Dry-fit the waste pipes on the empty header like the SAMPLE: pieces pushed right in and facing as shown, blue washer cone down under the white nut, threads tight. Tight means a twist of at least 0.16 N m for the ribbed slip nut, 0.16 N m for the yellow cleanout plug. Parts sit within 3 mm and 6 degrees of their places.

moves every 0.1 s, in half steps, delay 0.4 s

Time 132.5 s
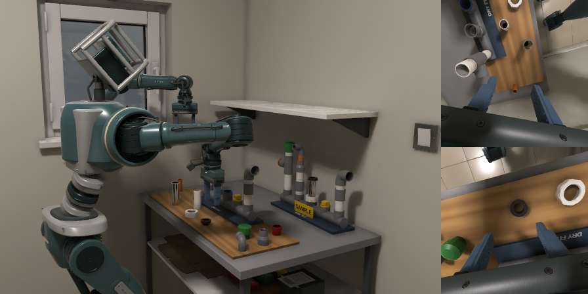C509 R494617631500600500451500587070e516540562 L463560705500600500400500501057e388506715

R451500560
R436526579
R428546584
R432552581
R447550562
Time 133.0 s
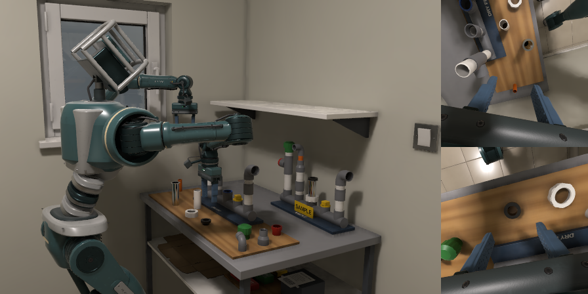C509 R490615635500600500451500587070e516539565 L463560705500600500400500501057e388506715

R465544542
R484526521
hold
R500500500
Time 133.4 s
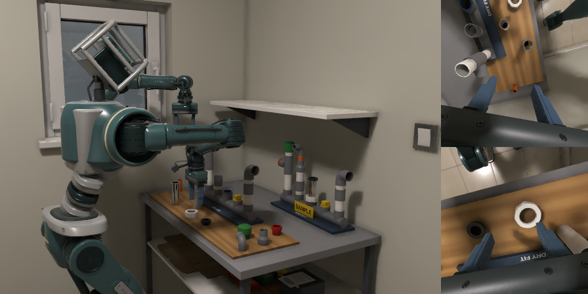C509 R475626653500600500451500587070e510547591 L463560705500600500400500501057e388506715

hold
R500504500
R500516500
R500530500e496508507
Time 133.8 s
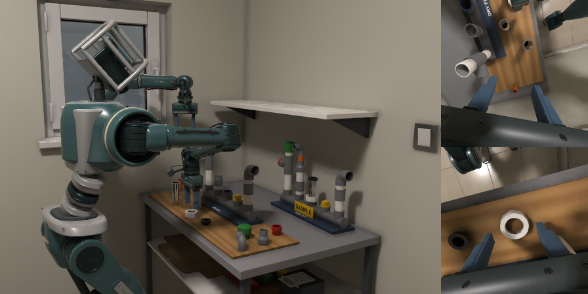C509 R472629656500600500451500587070e508549594 L463560705500600500400500501057e388506715

R500538500e494512510
R500534500e495520504
R500520500e497516501
Re498502503
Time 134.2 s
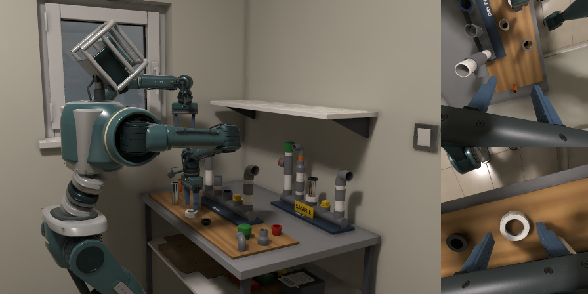C509 R472633656500600500451500587070e508551595 L463560705500600500400500501057e388507715

R500502500
R500500500500500500460
R500498500500500500460
R500500500500500500460
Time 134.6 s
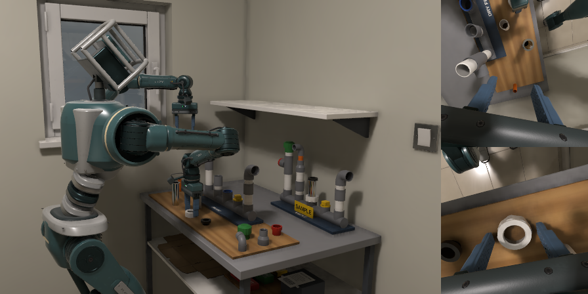C509 R473637656500600500451500587070e507553595 L463560705500600500400500501057e388507715

R500500500500500500460
R500500500500500500490
R500500500500500500490
R500500500500500500490
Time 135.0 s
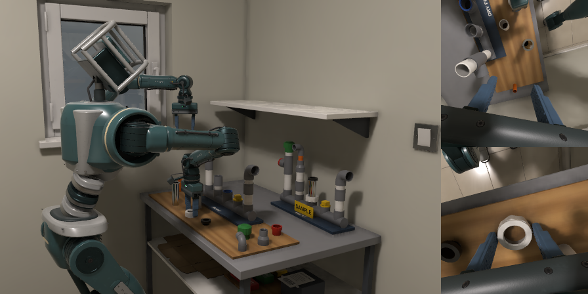C509 R472637656500600500451500587054e507553595 L463560705500600500400500501057e388507715

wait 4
R502470501
R508438502
R529412505
R553402511
R581414527
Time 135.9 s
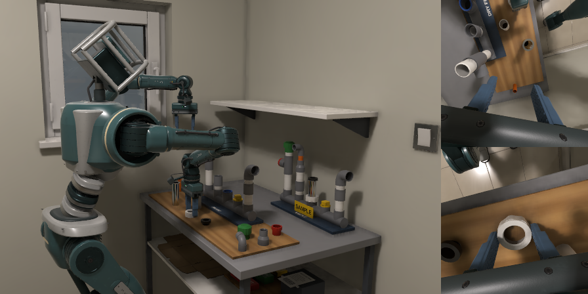C509 R473635656500600500451500587053e507552595 L463560705500600500400500501057e388507715

R603438546
R610458557
R609468558
R589484549
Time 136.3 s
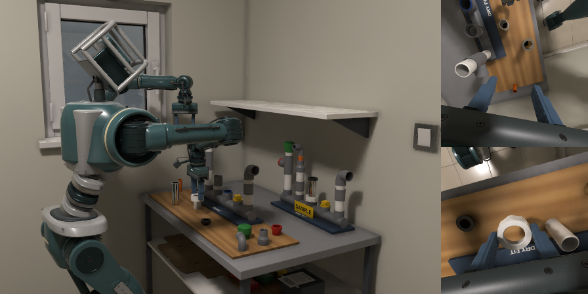C509 R483616659500600500451500587053e510542591 L463560705500600500400500501057e388507715

R565500536
R533506518
R512504507
hold
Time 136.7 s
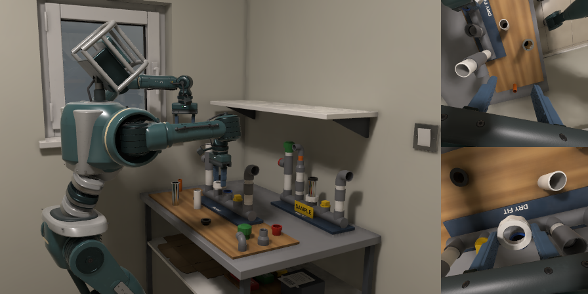C509 R505609670499600500451500587053e507542596 L463560705500600500400500501057e388507715

hold
R499512502
R499522502
R497532501
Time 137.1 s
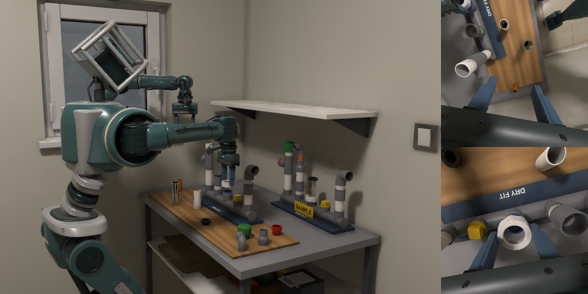C509 R510610673500600500451500587053e506543598 L463560705500600500400500501057e388507715

R500532500
R500528500
R500522500
R500514500
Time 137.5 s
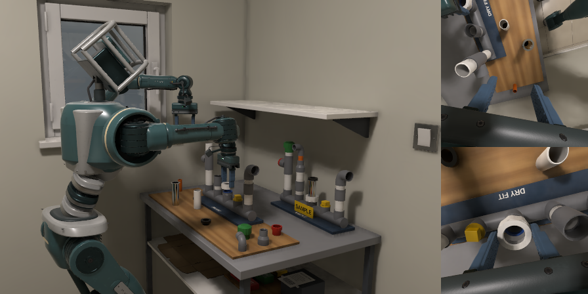C509 R509614673500600500451500587053e505545599 L463560705500600500400500501057e388507715

hold
hold
hold
R500504500500548500500
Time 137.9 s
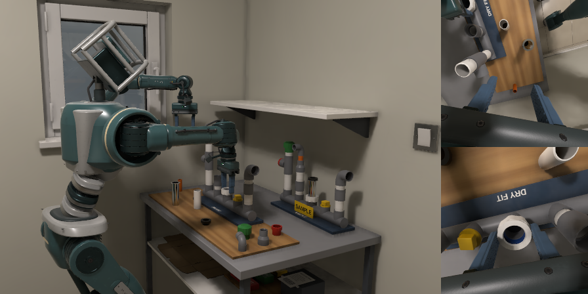C509 R509618673500600500451500587053e505548599 L463560705500600500400500501057e388507715

R500504500500596500500
R500504500500616500500e499492502
R500504500500616500500
R500504500500618500500
R500504500500620500500
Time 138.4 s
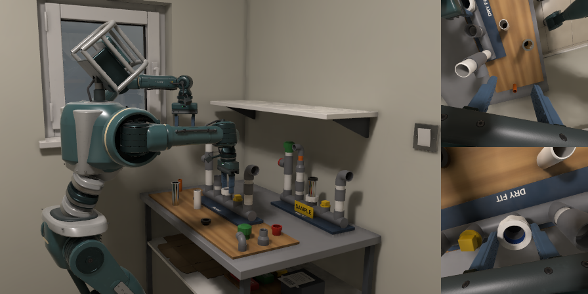C509 R509618673500600500472500596053e505547600 L463560705500600500400500501057e388507715

R500504500500620500500
R500504500502618501500
R500504500500618500500
R500504500499618502500
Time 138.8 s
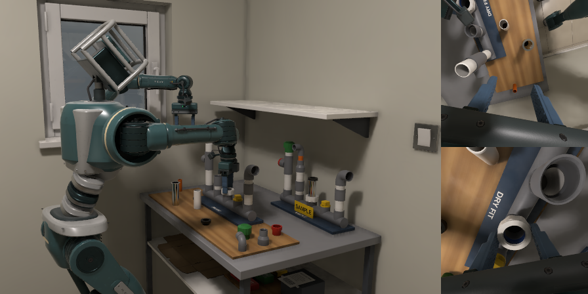C509 R509618673500600500554500584053e505546600 L463560705500600500400500501057e388506715

R500502500499618502500
R500502500500618500500e498490503 Le500500500
R500502500500618500500
R500502500500618500500
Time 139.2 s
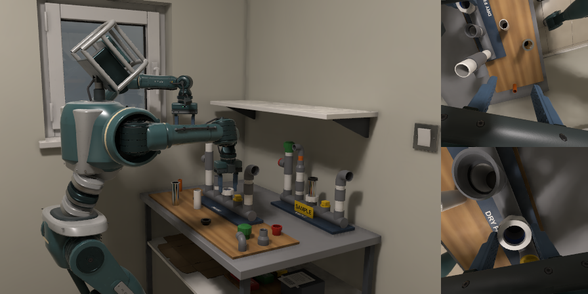C509 R509619673500600500599500515053e505546600 L463560705500600500400500501057e388506715

R500502500500618500500
R502502501500618500500
R502502501499618502500
R502502501500618500500
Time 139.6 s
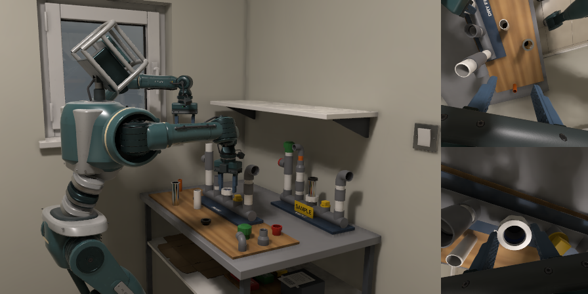C509 R509619673500600500582500443053e505544600 L463560705500600500400500501057e388506715

R500502500500616500500
R500502500500616500500e496484507
R500502500500618500500
R500502500500610500500
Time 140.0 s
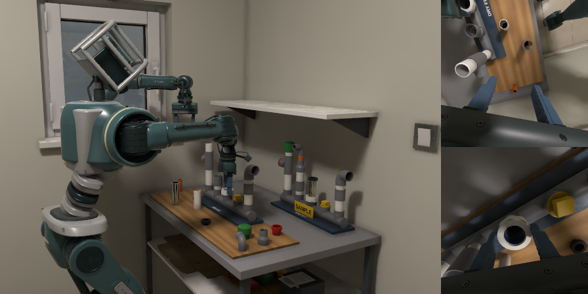C509 R509619673500600500499500400053e504543601 L463560705500600500400500501057e388506715

R502500501500570500500
hold
R500500500500504500500
hold
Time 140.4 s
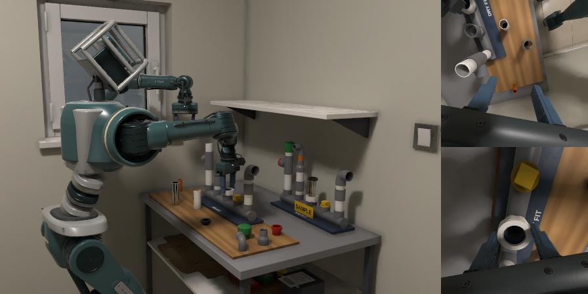C509 R509619673500600500425500434053e504540601 L463560705500600500400500501057e388506715

hold
R500500500500500500513
hold
hold
hold
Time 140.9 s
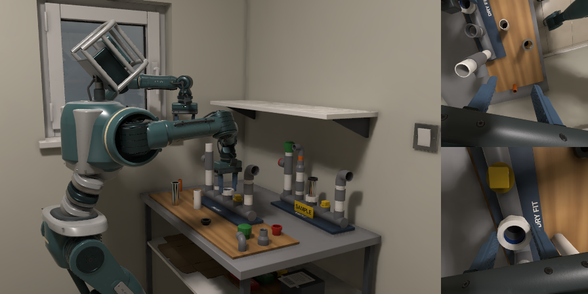C509 R509619673500600500413500451053e504540602 L463560705500600500400500501057e388506715

R500500500500492500500
R500502500500452500500
R500502500500410500500
R500500500500388500500
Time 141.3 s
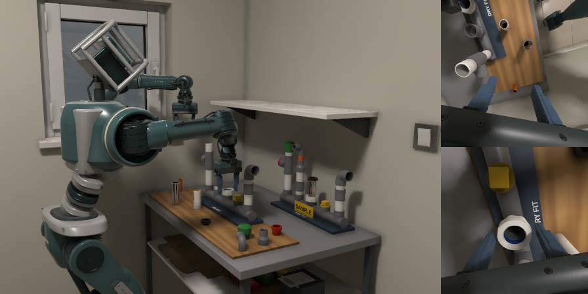C509 R509619673500600500413500451066e504540602 L463560705500600500400500501057e388506715

R502498501500384500500
R500500500500382500500
R500500500500382500500
R500500500500384500500
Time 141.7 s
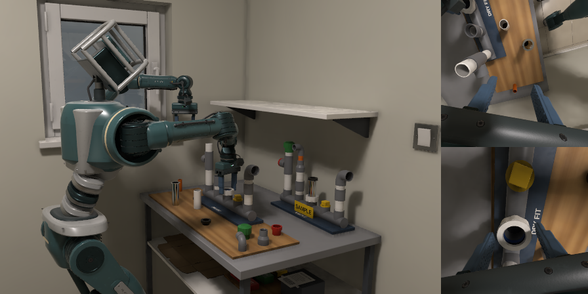C509 R509619673500600500451500413066e504541601 L463560705500600500400500501057e388506715

R500500500500384500500
R500502500500384500500
R500500500502382501500
R500500500502382501500
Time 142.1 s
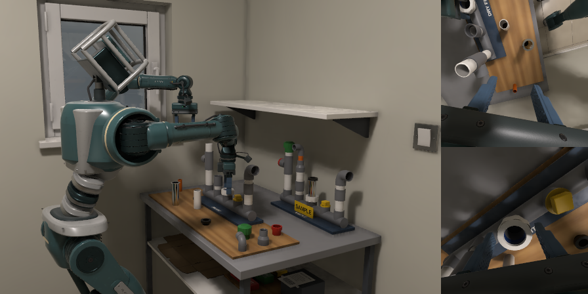C509 R509619673500600500533500406066e504543601 L463560705500600500400500501057e388506715

R500500500501382498500
R500500500501382498500
R500500500500384500500
R500500500500384500500
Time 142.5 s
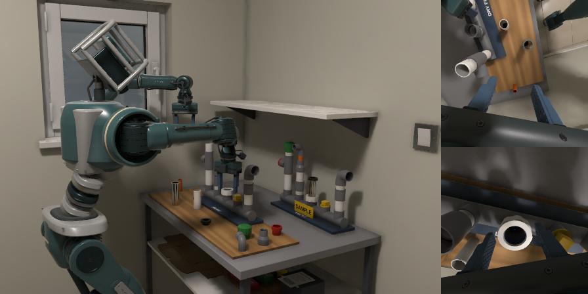C509 R509619673499600500593500463066e505545600 L463560705500600500400500501057e388506715

R499500502500382500500e499498497
R500500500500382500500
R500500500500382500500
R500502500500384500500
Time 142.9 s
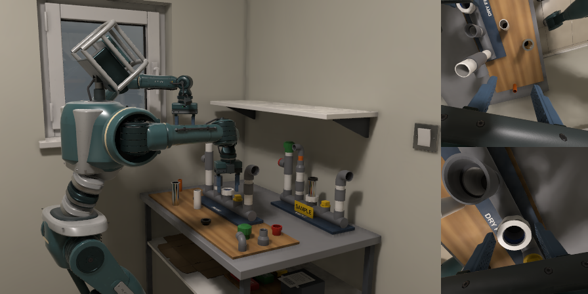C509 R509619673500600500589500546066e505546600 L463560705500600500400500501057e388506715

R500500500500384500500
R500500500500382500500
R500500500500390500460
R500500500500430500460
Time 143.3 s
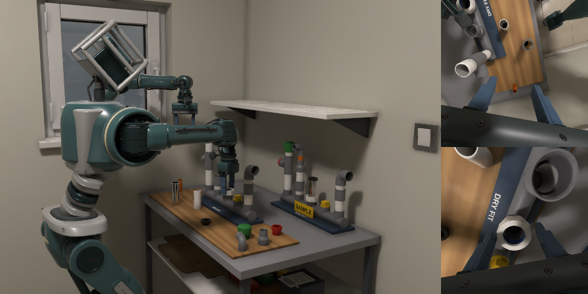C509 R509619673500600500523500597066e505547600 L463560705500600500400500501057e388506715

R500500500500474500460
R500500500500496500460
R500500500500508500490
R500500500500548500490
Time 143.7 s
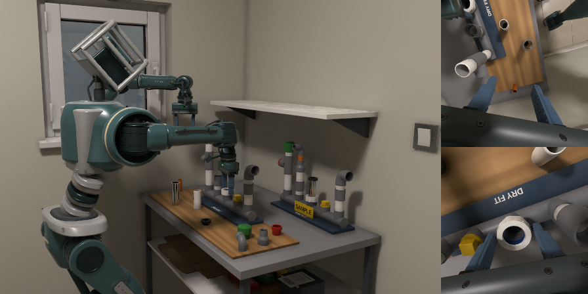C509 R509619673500600500453500588054e505548599 L463560705500600500400500501057e388506715

R500500500500592500490
R500500500500614500500e499490502
R500500500500616500500
R500500500500616500500
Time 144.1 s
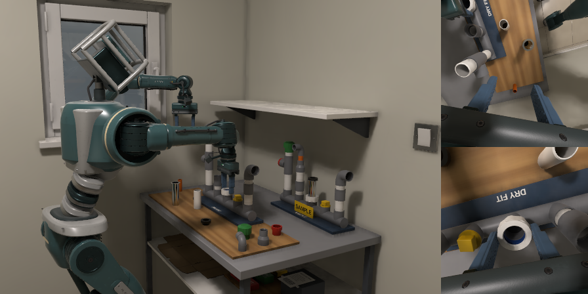C509 R509619673500600500456500590053e505548600 L463560705500600500400500501057e388506715

R500500500500618500500
R500500500500618500500
R500500500500618500500
R500500500500616500500
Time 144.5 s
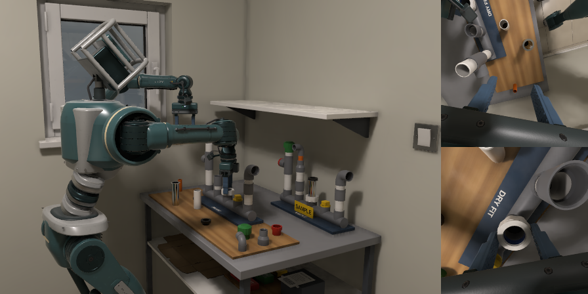C509 R509619673500600500535500594053e505547600 L463560705500600500400500501057e388506715

R500500500500618500500
R500500500500618500500e498490503 Le501500498
R500500500500618500500
R500500500500616500500
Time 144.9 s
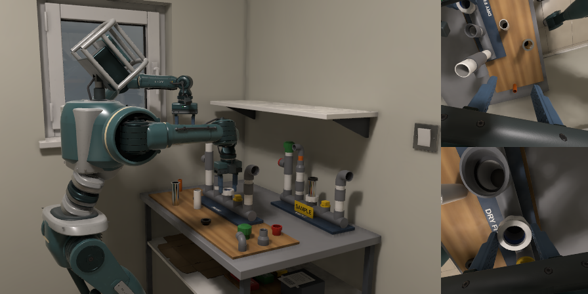C509 R509619673500600500594500535053e505546600 L463560705500600500400500501057e388506715

R500500500500616500500
R500500500500618500500
R500500500500618500500
R500500500500618500500
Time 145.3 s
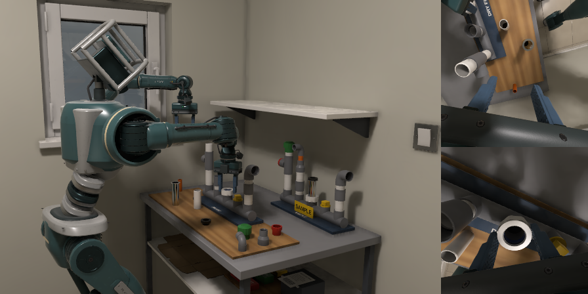C509 R509619673500600500588500452053e505545600 L463560705500600500400500501057e388506715

R500500500502618501500
R500500500502618501500e499488502
R500500500500616500500
R500500500500618500500
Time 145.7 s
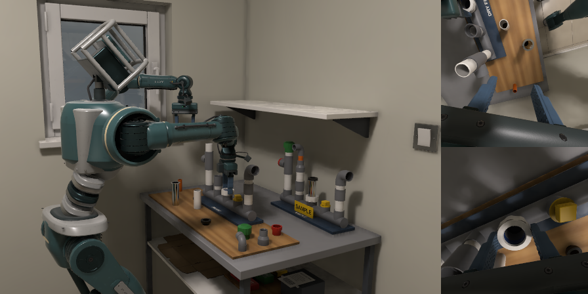C509 R509619673500600500511500401053e504543601 L463560705500600500400500501057e388506715

R500500500500610500500
R500500500500570500500
hold
hold
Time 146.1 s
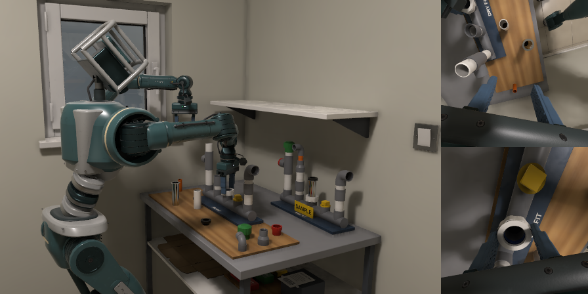C509 R509619673500600500432500427053e504541601 L463560705500600500400500501057e388506715

hold
R500498500500500500513
hold
hold
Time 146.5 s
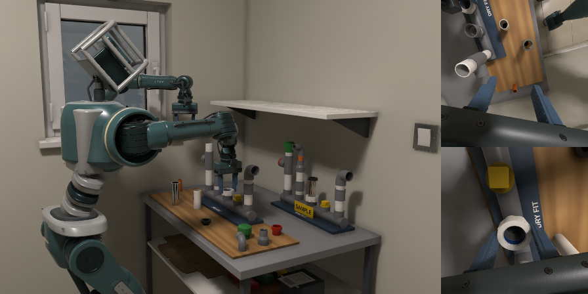C509 R509619673500600500413500451053e504541601 L463560705500600500400500501057e388506715

hold
R500500500500474500500
R500500500500430500500
R500502500500396500500
R502502501500384500500
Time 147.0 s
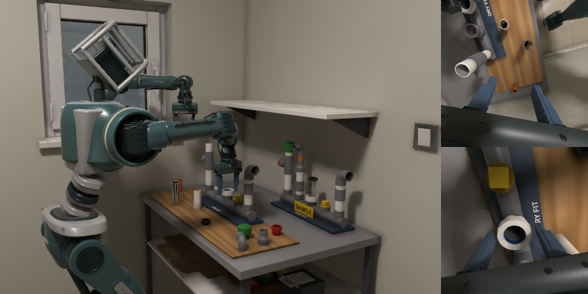C509 R509619673500600500413500451066e504541601 L463560705500600500400500501057e388506715

R500502500500382500500
R500500500500382500500
R500500500500382500500
R500500500500384500500
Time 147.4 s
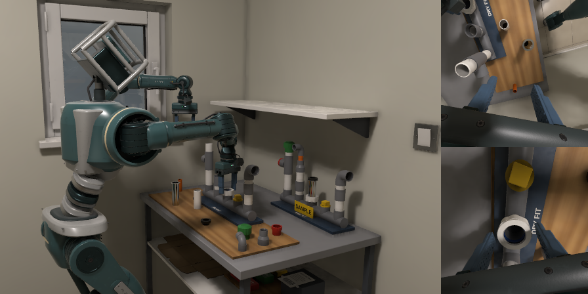C509 R509619673500600500441500419066e504542601 L463560705500600500400500501057e388506715

R500500500501384498500
R500500500502382501500e500500496
R500500500502382501500
R502500501500384500500
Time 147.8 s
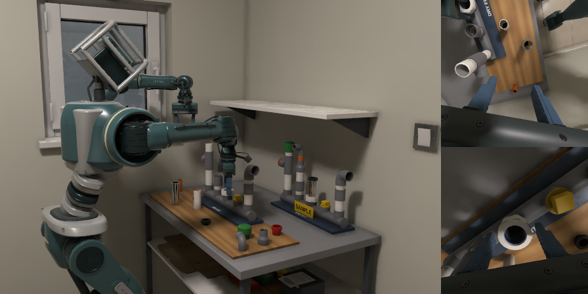C509 R509619673500600500523500403066e504544601 L463560705500600500400500501057e388506715

R500500500501384498500
R500500500501382498500
R500500500500382500500
R500500500500382500500
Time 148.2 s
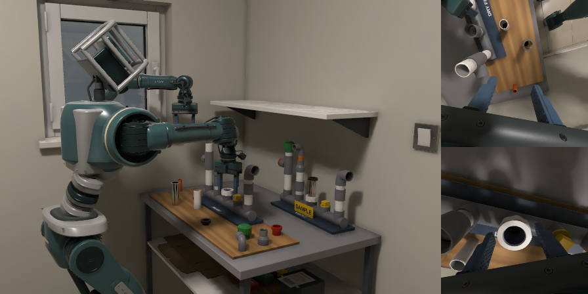C509 R509619673499600500593501463066e505545600 L463560705500600500400500501057e388506715

R500500500500382500500
R500500500500382500500
R500500500500384500500
R500500500500384500500
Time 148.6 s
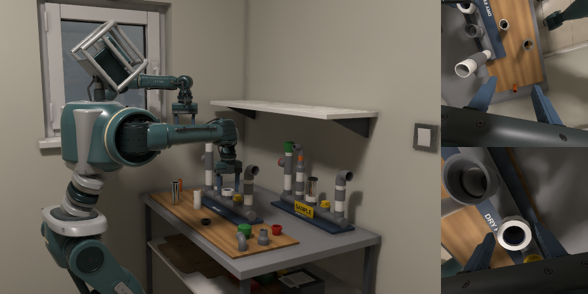C509 R509619673500600500589500546066e505546600 L463560705500600500400500501057e388506715

R500500500500384500500
R500500500500382500500e499496502
R500500500500408500460
R500500500500454500460
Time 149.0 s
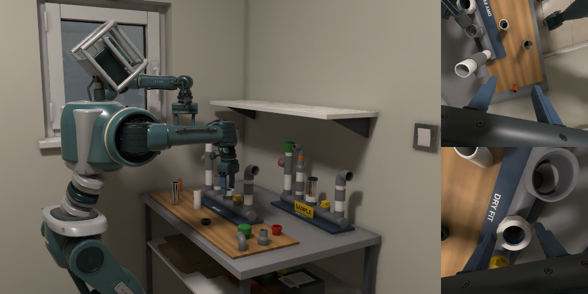C509 R509619673500600500523500597066e505548600 L463560705500600500400500501057e388506715

R500502500500488500460
R500500500500500500460
R500500500500500500490
R500500500500500500490
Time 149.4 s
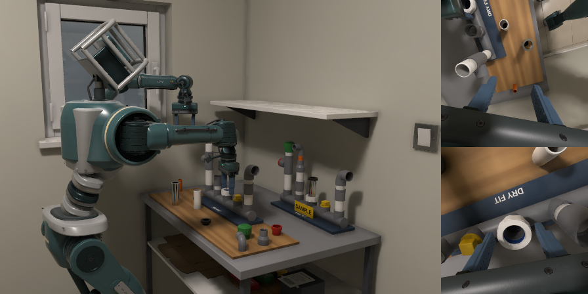C509 R509619673500600500453500588058e505547600 L463560705500600500400500501057e388506715

R500500500500526500490
R500500500500572500500
R500500500500604500500
R500500500500616500500
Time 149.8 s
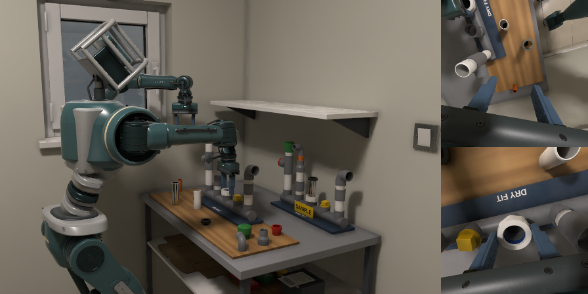C509 R509619673500600500451500587053e505547600 L463560705500600500400500501057e388506715

R500500500500618500500
R500500500500618500500
R500500500500618500500
R500500500500616500500
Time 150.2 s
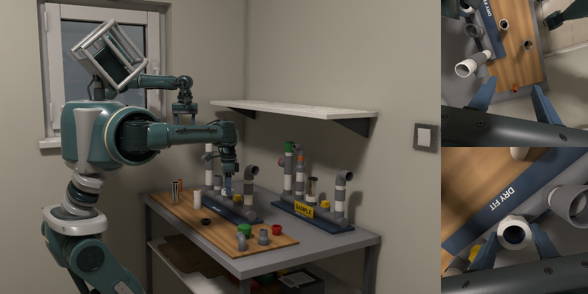C509 R509619673500600500514500599053e505547600 L463560705500600500400500501057e388506715

R499500502500616500500
R499500502500618500500e499490506
R499500502500618500500
R499500502500618500500
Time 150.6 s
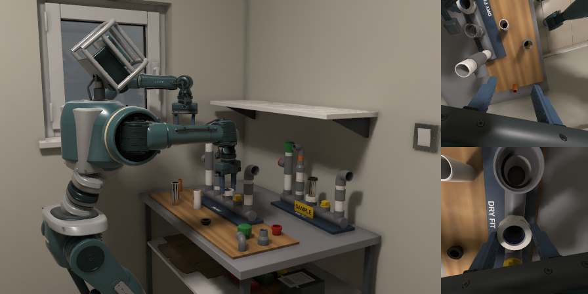C509 R509619673500600500584500554053e505547600 L463560705500600500400500501057e388506715

R502500501500618500500
R502500501500618500500
R502500501500618500500
R502500501500616500500
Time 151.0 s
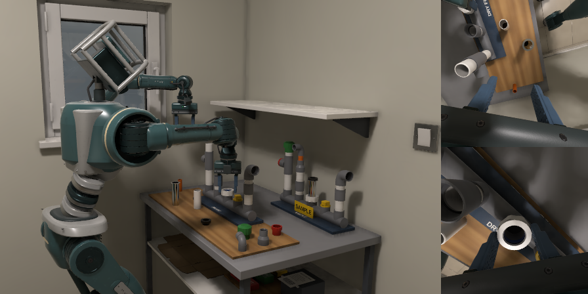C509 R509619673500600500596500472053e505545600 L463560705500600500400500501057e388506715

R502500501500618500500
R502500501500618500500
R502500501500618500500
R502500501500618500500e496484503
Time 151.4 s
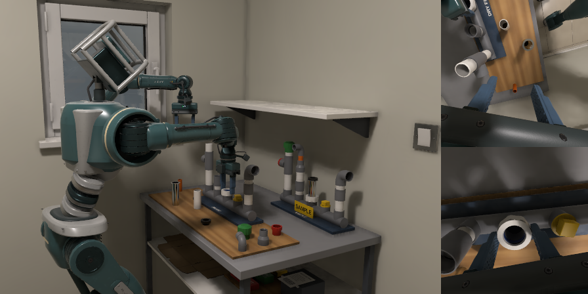C509 R509619673500600500542500409053e504544601 L463560705500600500400500501057e388506715

R502500501500618500500
R502500501500618500500
R502500501500592500500
R502500501500546500500
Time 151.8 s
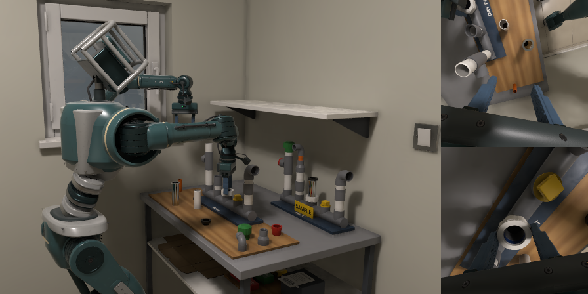C509 R509620673500600500468500405053e504543601 L463560705500600500400500501057e388506715

hold
hold
R500500500500500500513
hold
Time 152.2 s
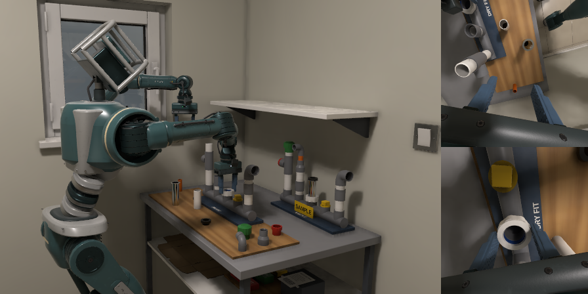C509 R509620673500600500413500450053e504541602 L463560705500600500400500501057e388506715

hold
hold
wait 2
R500500500
hold
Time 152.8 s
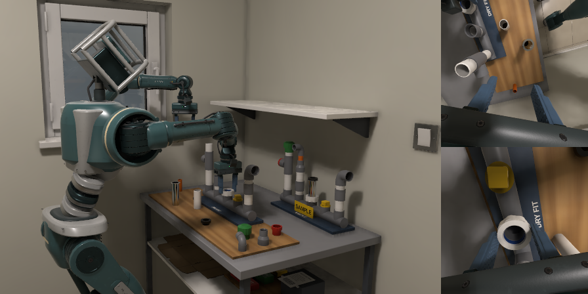C509 R509620673500600500412500452057e504541602 L463560705500600500400500501057e388506715

R500496500 L499504497
R498476499 L490520485500496500500
R495452493500498500489 L481542473500490500500
R482440467500490500500 L471568461500482500500
R469440440500484500500 L469590453500474500500
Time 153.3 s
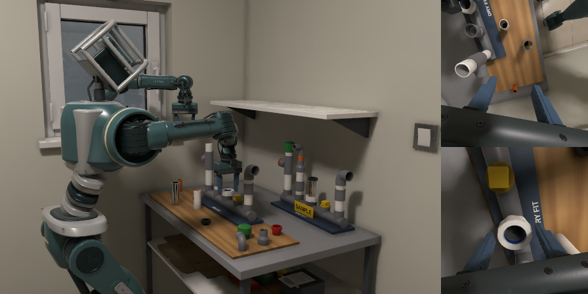C509 R509619673500600500412500452066e504541602 L463560705500600500400500501057e388506715

R457464417500476500500 L473604458500470500500
R450490404500472500500 L477610467500466500500
R451508399499470502500 L483612477500468500500
R453514399499468502500 L489612483500472500500e528530507
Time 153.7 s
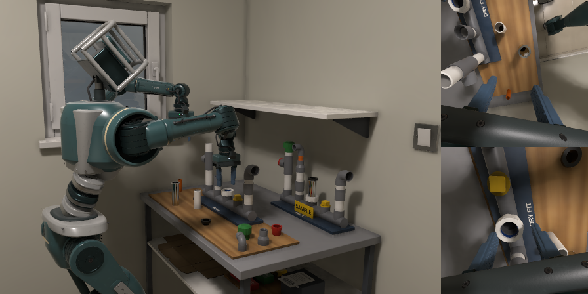C509 R506608667500600500416500446055e507532594 L458574698500600500401500489057e386509717

R460520395499466502500 L492598489498478499500e528528504
R468522393497468501500 L496574495498486499500
R482524392497472501500 L498540499
R494528396500476500500 L500514500
